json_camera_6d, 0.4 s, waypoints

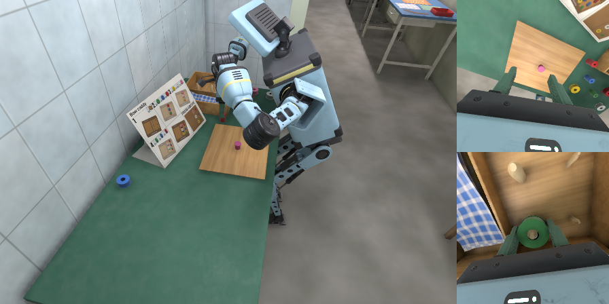R -19 -401 1695, -17 71 69, 23 -65 73, 55. L -25 -177 1109, -4 73 68, 3 -68 73, 65. Base. Camera 912, 3 -73 -68
{"right": {"position": [-0.019, -0.401, 1.695], "rotation": [-0.960, -0.275, 0.053, 0.226, -0.650, 0.726], "gripper": 0.055}, "left": {"position": [-0.025, -0.177, 1.109], "rotation": [-0.999, -0.049, 0.000, 0.033, -0.677, 0.735], "gripper": 0.065}, "base": [0.000, 0.000, 0.000]}

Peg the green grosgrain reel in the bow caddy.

{"right": {"position": [-0.017, -0.387, 1.709], "rotation": [-0.961, -0.270, 0.057, 0.226, -0.652, 0.724], "gripper": 0.051}, "left": {"position": [-0.025, -0.177, 1.109], "rotation": [-0.999, -0.049, 0.000, 0.033, -0.677, 0.735], "gripper": 0.065}, "base": [0.000, 0.000, 0.000]}
